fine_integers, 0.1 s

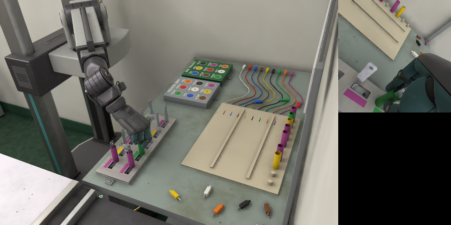R 503 -357 863, -1 -3 -100, 100 0 -1, 13, tips 14 32 122, 24 59 122, 7 61 123, -8 29 65, -17 31 57. Base. Camera 981 -986 1517, -41 71 -57, 89 45 -7
50348,-35664,86333,22074,22106,-395,1321,1374,3170,12209,2395,5864,12208,661,6118,12312,-776,2881,6487,-1704,3105,5662,0,0,0

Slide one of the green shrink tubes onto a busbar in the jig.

50389,-35632,86600,22071,22107,-398,1395,1413,3115,12197,2283,5832,12199,658,6091,12278,-789,2890,6414,-1623,3108,5757,-4,9,1
